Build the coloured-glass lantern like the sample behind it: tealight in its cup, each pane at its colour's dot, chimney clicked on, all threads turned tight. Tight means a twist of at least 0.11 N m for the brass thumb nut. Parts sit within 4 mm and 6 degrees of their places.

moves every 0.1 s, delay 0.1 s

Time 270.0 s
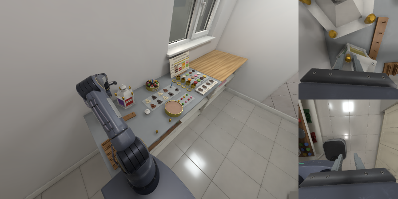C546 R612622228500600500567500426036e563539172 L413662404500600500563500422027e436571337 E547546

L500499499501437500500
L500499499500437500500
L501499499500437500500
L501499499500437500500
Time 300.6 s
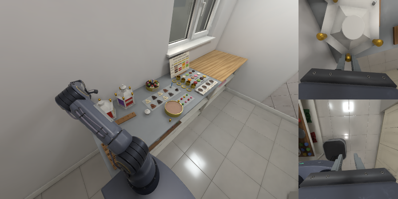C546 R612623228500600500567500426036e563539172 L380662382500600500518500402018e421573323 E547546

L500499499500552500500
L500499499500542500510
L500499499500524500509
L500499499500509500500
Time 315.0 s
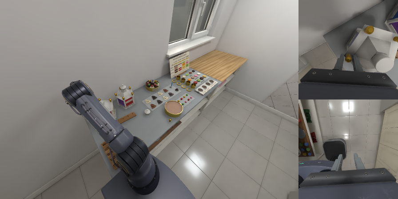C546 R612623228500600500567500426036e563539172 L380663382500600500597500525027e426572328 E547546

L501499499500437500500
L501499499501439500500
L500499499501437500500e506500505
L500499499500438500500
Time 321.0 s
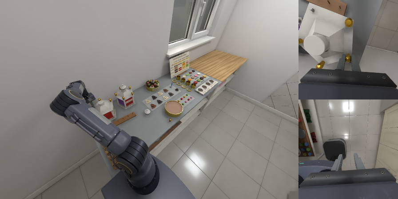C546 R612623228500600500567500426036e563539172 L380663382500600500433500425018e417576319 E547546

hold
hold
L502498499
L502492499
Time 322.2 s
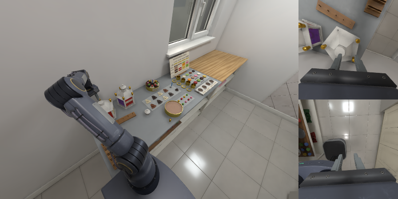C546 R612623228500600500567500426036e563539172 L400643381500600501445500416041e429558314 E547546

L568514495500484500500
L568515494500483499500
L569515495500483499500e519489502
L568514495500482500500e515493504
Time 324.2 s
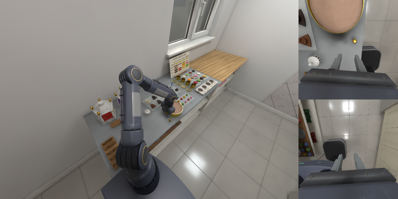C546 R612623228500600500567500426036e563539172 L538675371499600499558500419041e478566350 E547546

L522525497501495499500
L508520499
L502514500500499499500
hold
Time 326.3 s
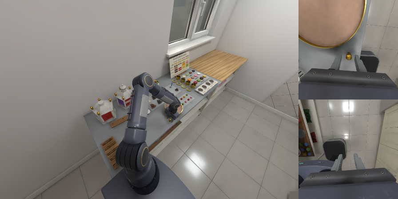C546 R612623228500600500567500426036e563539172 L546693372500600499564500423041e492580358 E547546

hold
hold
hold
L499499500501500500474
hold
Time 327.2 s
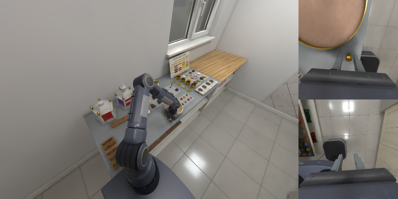C546 R612623228500600500567500426036e563539172 L546695372500600500564500423027e492581358 E547546

hold
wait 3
L500493500
L498485500500498500500
L489472500500486500500
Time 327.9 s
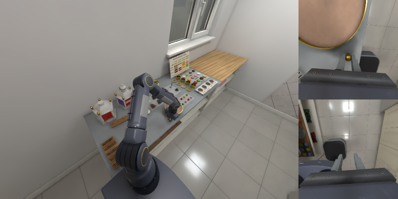C546 R612623228500600500567500426036e563539172 L546693372500600500564500423018e492581358 E547546

L476465501500471500500
L458465503500459500500
L445471503500454500500
L436475504500450500500e462467474
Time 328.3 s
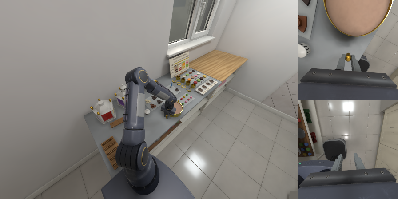C546 R612623228500600500567500426036e563539172 L534681373500600500590500457018e485569352 E547546

L434478504500449500500
L434480504499450500500
L434479504500450500500
L435479504500450500500
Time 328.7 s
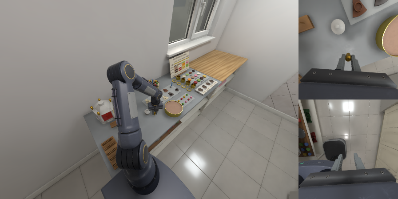C546 R612622228500600500567500426036e563539172 L511673374500600500598500518018e471556341 E547546

L435480504500451500500
L434480504500450500500
L435480504500451500500
L435479504500451500500
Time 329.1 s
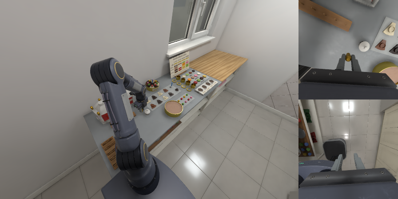C546 R612622228500600500567500426036e563539172 L482664377501600500555500584018e463548329 E547546

L435479504500451500500
L434479504500450500500e491495488
L435480504499450501500e491498492
L434479504499450501500
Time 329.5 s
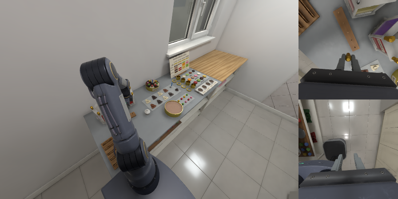C546 R612623228500600500567500426036e563540172 L455655379501600500487500599018e459544322 E547546

L436481504500451500500
L437484504501453500500
L441491504500456501500
L456502503500464501500
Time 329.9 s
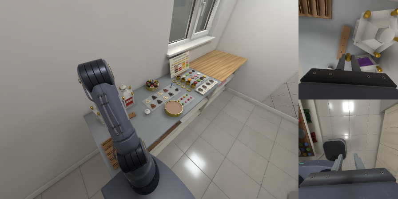C546 R612622228500600500567500426036e563539172 L429648381501600500427501568018e456545322 E547546

L475513501500475500500
L489515500500486500500
L497512499
L500505500
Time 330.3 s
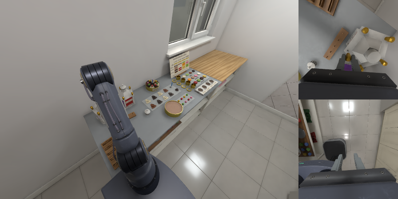C546 R612622228500600500567500426036e563539172 L419653382501600500409501542018e454550327 E547546

hold
hold
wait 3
L501500498
hold
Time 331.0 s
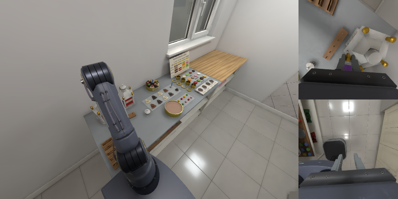C546 R612622228500600500567500426036e563539172 L419654382501600500409501542018e453550328 E547546

L501499499
hold
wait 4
L500505498
L500511498501500501500
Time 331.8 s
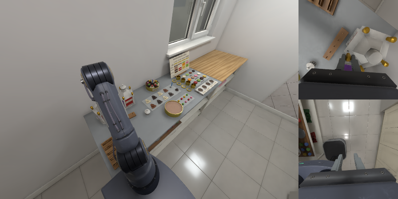C546 R612622228500600500567500426036e563539172 L419654382501600500409501542018e453550328 E547546

L500514498
L500513499
L500511499
L500509499
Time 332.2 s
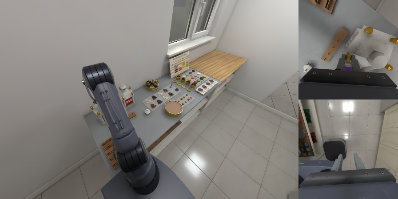C546 R612622228500600500567500426036e563539172 L419660382500600501409500542018e453552329 E547546

hold
L500501499
hold
hold
L500500499500514500500
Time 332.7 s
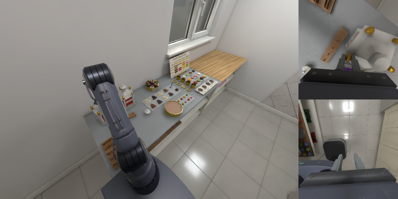C546 R612622228500600500567500426036e563539172 L419661382500600501409500542018e452553331 E547546

L501500499500530500500e493500495
L501500499500545500500
L501500498500554500500
L500500498500559500500
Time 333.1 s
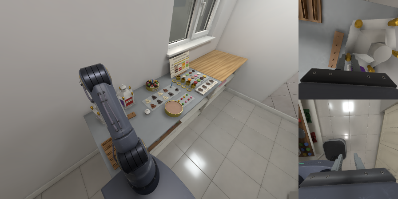C546 R612622228500600500567500426036e563539172 L420661382500600501437499578018e450553329 E547546

L500500498500560500500
L500500498500561500500
L500500498500559500500e489502494
L500500498500560500500
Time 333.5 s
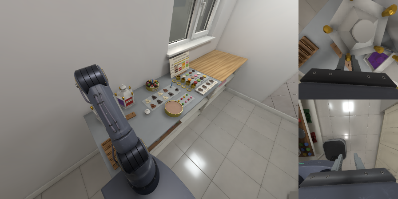C546 R612622228500600500567500426036e563539172 L420661381501600501516499599018e447553327 E547546

L500500499500561500500
L500500499500560500500
L499500499500560500500
L499500499500561500500
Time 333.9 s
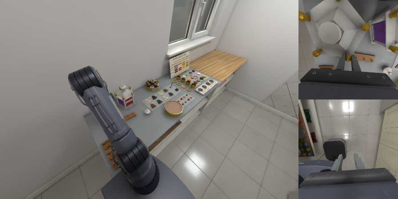C546 R612622228500600500567500426036e563539172 L419661381501600500585499552018e443553325 E547546

L499500499500559500500e488503494
L499500499500561500500
L499500499500560500500
L499500500500560500500
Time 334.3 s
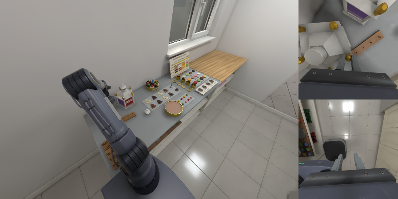C546 R612623228500600500567500426036e563539172 L419662381501600500598499481018e439555323 E547546

L500500500500560501500
L500500500500560501500e489505494
L500500500500561500500
L500500500500561500500
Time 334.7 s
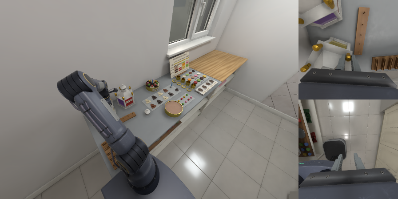C546 R612623228500600500567500426036e563539172 L419661381500600499552500414018e436556321 E547546

L500500500500559500500
L500500500500559500500
L501500500500559500500
L501500500500551500500e488507494
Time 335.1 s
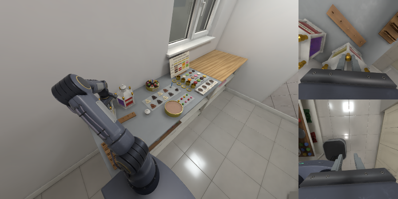C546 R612622228500600500567500426036e563539172 L419661381499600500460500409018e432558318 E547546

L501500500500540500510
L500500499500522500509
L500500499500509500500
hold
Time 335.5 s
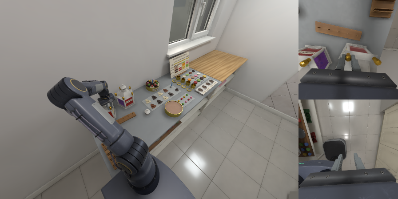C546 R612623228500600500567500426036e563539172 L419662382499600500422500437018e428560316 E547546

hold
hold
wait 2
L500499500500485500500
L500499499500469500500
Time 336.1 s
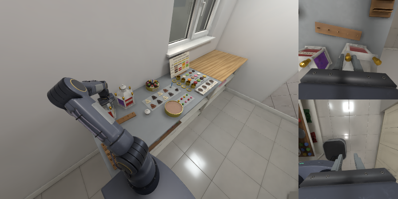C546 R612623228500600500567500426036e563539172 L419662381499600500423500436027e428560316 E547546

L501499499500454500500
L501499499500445500500
L501499500500438500500e510495506
L500499499500437500500
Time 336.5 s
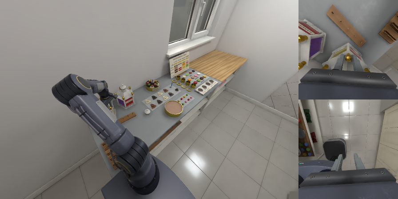C546 R612623228500600500567500426036e563539172 L419662381499600499480499402027e432558319 E547546

L500499499500439500500
L500499499501438500500
L501499499501438500500
L500499499500438500500
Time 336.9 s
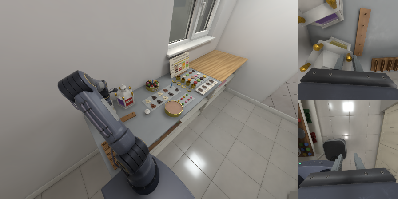C546 R612623228500600500567500426036e563539172 L419662381500600500563500422027e436556321 E547546

L500499499500438500500e508498505
L500499499500438500500
L500500499500438500500
L501499500500438500500
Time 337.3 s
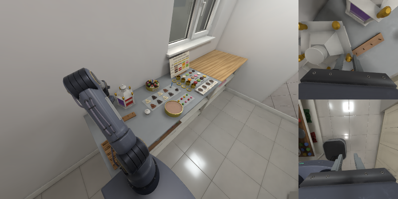C546 R612622228500600500567500426036e563539172 L419661381500600500600500499027e440555323 E547546

L501499499500438500500
L500499499500438500500e507498504
L500499499500438500500
L500500499500437500500
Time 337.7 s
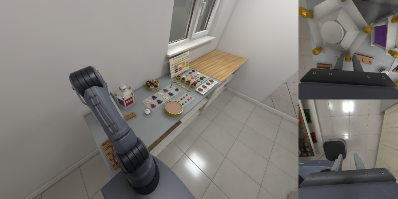C546 R612622228500600500567500426036e563539172 L419662381500600500565500576027e444554326 E547546

L501499499501438500500
L500499499501439500500
L500499499500439500500
L500500499500438500500e507500505
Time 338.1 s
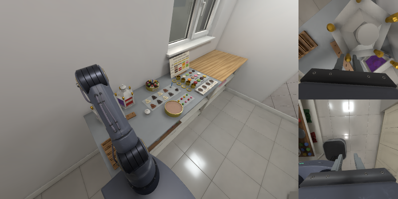C546 R612623228500600500567500426036e563539172 L419662381500600501483499599027e448553328 E547546

L500500499500438500500
L500499498500438500488
L501499499500448500500
L501499499500462500500
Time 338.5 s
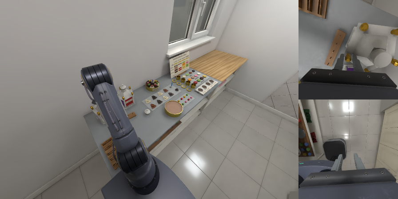C546 R612622228500600500567500426036e563539172 L419662381500600500414500551027e451553330 E547546

L500500499500491500500
L500499499500521500500
L500499499500544500500e491500494
L500499499500557500500
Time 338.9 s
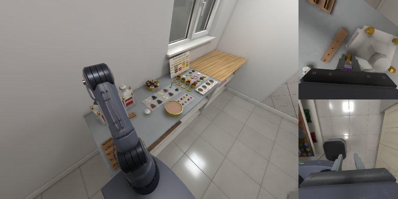C546 R612623228500600500567500426036e563539172 L419662381500600500414500551018e452553331 E547546

L500499499500561500496
L500500499500562500500
L500500499500562500500
L500500499500562500500e489501494
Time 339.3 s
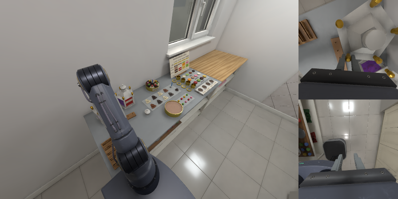C546 R612622228500600500567500426036e563539172 L419662381500600500471500596018e449553328 E547546

L500500499500562500500
L500500499500563500500
L500500499500563500500
L500500499500563500500
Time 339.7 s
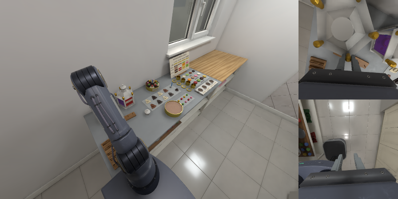C546 R612623228500600500567500426036e563539172 L419662381500600500563500577018e445554326 E547546

L500500499500563501500e490503494
L500500499500562501500
L500500499500562500500
L500500499500562500500
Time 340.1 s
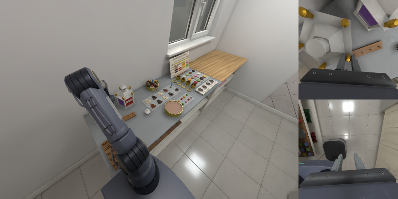C546 R612622228500600500567500426036e563539172 L419662381500600500600500501018e441554324 E547546

L500500499500562500500
L500500499500563500500e488504493
L500500499500562500500
L500500499500562500500
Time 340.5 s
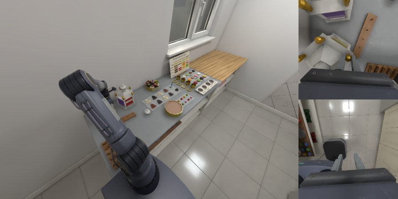C546 R612622228500600500567500426036e563539172 L419662381500600500564500423018e437556321 E547546

L500500499500562500500
L500500499500561500500e487506493
L500500499500562500500
L500500499500561500500
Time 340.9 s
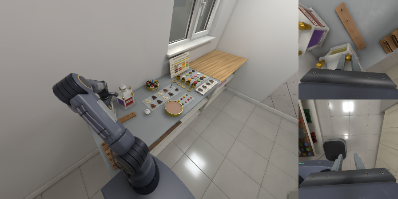C546 R612623228500600500567500426036e563539172 L419662381500600500482500402018e432558319 E547546

L500500499500552500500
L500500499500541500510
L500500499500523500509
L500500499500509500500
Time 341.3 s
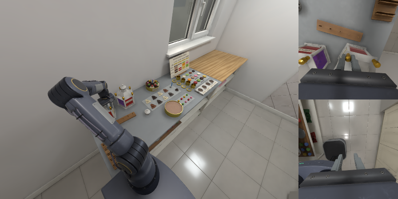C546 R612623228500600500567500426036e563539172 L419662381500600500424500435018e428560317 E547546

hold
hold
hold
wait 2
L501499500500486500500e501499500
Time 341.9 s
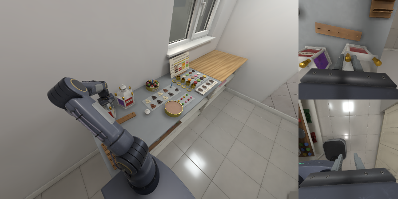C546 R612623228500600500567500426036e563539172 L419662381500600500422500437027e428560316 E547546

L501499499500469500500
L500499499500453500500
L500499499500444500500
L500499499500440500500
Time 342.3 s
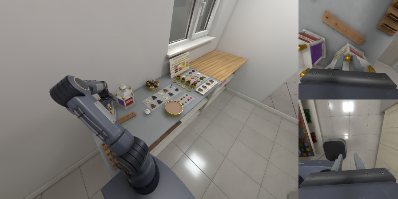C546 R612623228500600500567500426036e563539172 L419662381501600500460500408027e430559317 E547546

L500499500500438501500e511495506
L501499499500438500500
L500499499500438500500
L500499499500437500500
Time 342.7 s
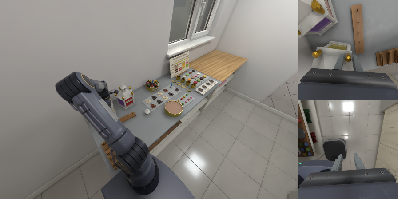C546 R612623228500600500567500426036e563539172 L419662381500600500544500410027e435557320 E547546

L500499500500437500500
L501499500500437500500
L500499499500438500500e508497504
L500500499500439500500
